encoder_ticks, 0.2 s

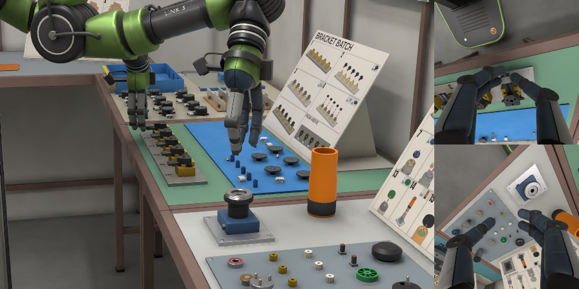R joints 29 -6 115 -42 -107 -99, 333 -441 993, 0 0 -100, 55 84 0, 38, tips 0 -28 145, 12 27 147, -12 27 147. L joints -8 -31 109 -38 -73 -92, 269 251 845, 0 -6 -100, 34 94 -6, 10, tips 0 15 144, 12 -10 144, -12 -16 146. Torso joints 778. Base. Camera 13 -1514 1311, 24 93 -28, 97 -25 2
2377,1975,3358,1570,831,921,38,0,-28,145,12,27,147,-12,27,147,1960,1694,3292,1619,1223,1004,10,0,15,144,12,-10,144,-12,-16,146,778,0,0,2048

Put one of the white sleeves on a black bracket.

2377,1975,3358,1570,831,921,38,0,-28,146,12,27,147,-12,27,147,1964,1705,3286,1620,1222,997,0,0,9,142,12,-9,145,-12,-6,143,778,0,0,2048
